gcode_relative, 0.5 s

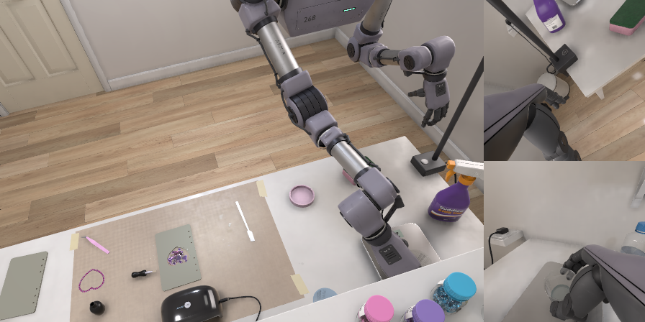R 700 -31 62, 0 57 -82, 100 0 0, 48, tips 15 15 124, 23 79 126, 5 78 125, -12 43 56, -28 41 51. L 227 297 79, -46 9 -89, -89 -8 45, 96, tips 15 12 123, 26 -105 124, 5 -106 125, -16 -106 122, -40 -102 103. Base. Camera 940 -462 886, -65 11 -75, 27 96 -9

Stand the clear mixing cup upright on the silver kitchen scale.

T1 G91 G1 X0.0 Y0.0 Z0.0 A0.0 B0.0 C0.0 S50.7
T1 M100 (thumb) -2.0 -23.0 4.0
T1 M100 (index) 0.9 12.3 1.3
T1 M100 (middle) 0.0 12.0 3.3
